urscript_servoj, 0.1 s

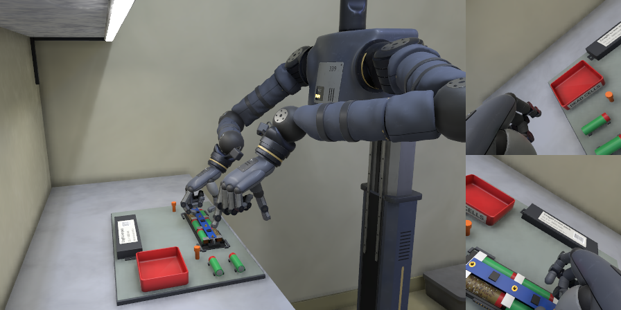R joints 44 34 -78 113 16 -74 83, 472 -68 54, 0 17 -99, 100 0 0, 18, tips 16 24 106, 17 71 108, 6 44 74, -10 40 66, -21 39 60. L joints 64 67 -85 130 36 -68 73, 462 224 155, 0 0 -100, -100 1 0, 70, tips 15 12 123, 15 -101 125, 6 -43 74, -10 -40 66, -21 -39 60. Torso joints 794. Base. Camera 716 955 477, -30 -92 -23, -95 31 -1
servoj([0.7748, 0.6010, -1.3590, 1.9789, 0.2738, -1.2977, 1.4434]) # right
rq_move(206) # right
set_thumb([0.016, 0.024, 0.106]) # right
set_index([0.017, 0.071, 0.108]) # right
set_middle([0.006, 0.044, 0.074]) # right
set_ring([-0.010, 0.040, 0.066]) # right
set_little([-0.021, 0.039, 0.060]) # right
servoj([1.1250, 1.1678, -1.4753, 2.2621, 0.6197, -1.1796, 1.2702]) # left
rq_move(70) # left
set_thumb([0.015, 0.012, 0.123]) # left
set_index([0.015, -0.101, 0.125]) # left
set_middle([0.006, -0.043, 0.074]) # left
set_ring([-0.010, -0.040, 0.066]) # left
set_little([-0.021, -0.039, 0.060]) # left
set_torso([0.794])
set_base([0.000, 0.000, 0.0000])

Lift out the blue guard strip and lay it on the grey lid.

servoj([0.7588, 0.6014, -1.3583, 1.9658, 0.2587, -1.2785, 1.4546]) # right
set_thumb([0.017, 0.023, 0.106]) # right
rq_move(69) # left
set_index([0.015, -0.105, 0.124]) # left
set_ring([-0.010, -0.040, 0.065]) # left
set_base([0.000, 0.000, 0.0003])
